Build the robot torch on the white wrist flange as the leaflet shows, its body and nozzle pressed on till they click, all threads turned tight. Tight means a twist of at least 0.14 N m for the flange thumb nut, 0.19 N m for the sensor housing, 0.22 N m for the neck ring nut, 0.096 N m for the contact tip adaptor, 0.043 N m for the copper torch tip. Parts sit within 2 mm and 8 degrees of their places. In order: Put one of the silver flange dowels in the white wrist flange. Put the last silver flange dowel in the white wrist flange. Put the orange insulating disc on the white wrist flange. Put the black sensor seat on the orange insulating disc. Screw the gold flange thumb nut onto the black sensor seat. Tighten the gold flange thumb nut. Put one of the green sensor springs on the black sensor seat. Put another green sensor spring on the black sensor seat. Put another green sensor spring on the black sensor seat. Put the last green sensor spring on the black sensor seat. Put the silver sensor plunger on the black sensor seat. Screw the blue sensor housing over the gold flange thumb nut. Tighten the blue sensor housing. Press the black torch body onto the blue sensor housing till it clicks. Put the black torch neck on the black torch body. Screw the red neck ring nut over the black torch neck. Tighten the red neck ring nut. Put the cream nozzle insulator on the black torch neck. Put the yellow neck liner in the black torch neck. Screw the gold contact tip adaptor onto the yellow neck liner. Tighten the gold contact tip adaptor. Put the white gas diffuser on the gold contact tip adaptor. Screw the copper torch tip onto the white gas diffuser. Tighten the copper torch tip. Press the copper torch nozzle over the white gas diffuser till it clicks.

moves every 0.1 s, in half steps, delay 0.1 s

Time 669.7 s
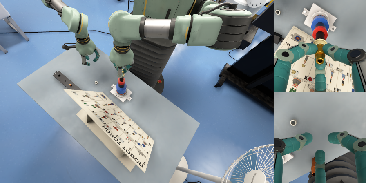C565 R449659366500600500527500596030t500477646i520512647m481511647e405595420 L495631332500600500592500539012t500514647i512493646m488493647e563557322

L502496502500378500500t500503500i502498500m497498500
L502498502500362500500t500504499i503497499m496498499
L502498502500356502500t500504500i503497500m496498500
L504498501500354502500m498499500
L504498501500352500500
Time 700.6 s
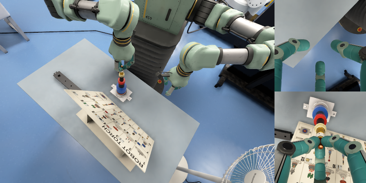C565 R495622332500600500560500420003t500490646i509505646m492504647e439582371 L555641319500600501446499584041t500528646i525486646m475486646e623565318

R500498502500372500500t500497500i503502500m498502500
R500498502500356500500t500497500i503502500m497502500
R501496504500350500500
R501496504500348500500i501500500
R499498504500346500500m498502500
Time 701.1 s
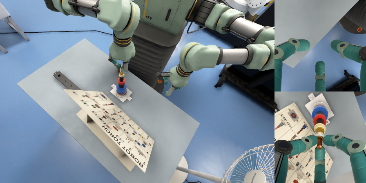C565 R495622332500600500598500481011t500486646i512507646m488506647e439577372 L555641319500600501446499584041t500528646i525486646m475486646e623565318

R498498502500346500500t500499500i501500500e503476506
R498498502500346500500
R500496502500348500500t500498500
R500498502500348500500
R500498502500348500500
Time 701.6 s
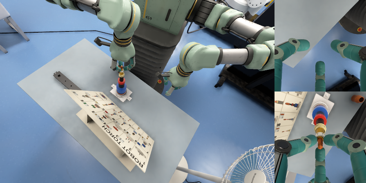C565 R495622332500600500560500580015t500485646i513507646m487508647e439571373 L555641319500600501446499584041t500528646i525486646m475486646e623565318

R498498502500346498500
R499498504500346500500
R499496504500346498500
R499498504500346500500
R500496502500346500500
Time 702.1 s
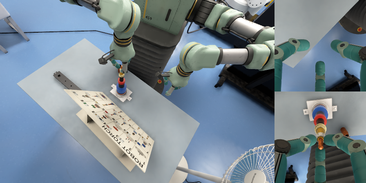C565 R495622332500600500464500593015t500484646i513508646m487508647e439566375 L555641319500600501446499584041t500528646i525486646m475486646e623565318

R501498504500348500500
R500498502500348500500
R499498504500348498500
R498498502500346498500
R499496504500346500500
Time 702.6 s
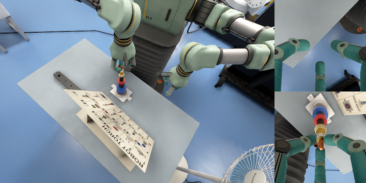C565 R495623332500600500402500519015t500484646i514508646m487508647e440562376 L555641319500600501446499584041t500528646i525486646m475486646e623565318

R498496502500346500500
R501498504500346500500
R500498502500346500500
R500498502500346500500
R498498502500348500500
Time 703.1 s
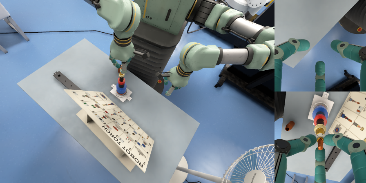C565 R495622332500600500432500427015t500484646i514508646m487508647e441559377 L555641319500600501446499584041t500528646i525486646m475486646e623565318

R498498502500354500500t500504500i497499500m504498499
R498498502500386500500i496498500m505497499
R499498504500424500500t500504500
Rt500504500i496498500m504498500
Rt500502500i496498500m499500500
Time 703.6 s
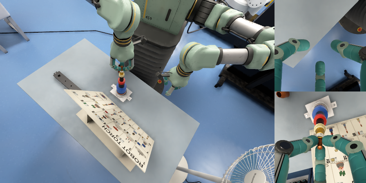C565 R495623332500600500505500400008t500488646i510506646m490506646e442557378 L555641319500600501446499584041t500528646i525486646m475486646e623565318

Rt500499500i498499500
R500498502t500505497i494496496m507496496
Rt500509495i490493493m514493492
Rt500510495i489493493m514492492
hold
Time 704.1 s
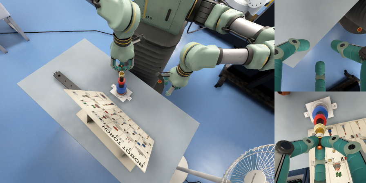C565 R495623332500600500509500400004t500489646i508505646m491505646e442557378 L555641319500600501446499584041t500528646i525486646m475486646e623565318

R501496504500530500500m512493493
R501496504500578500500e495514495
R499496504500622500500
R498496502500650500500t500510495i489494493m512492493
R498498502500662500500t500511494i486494491m513491491
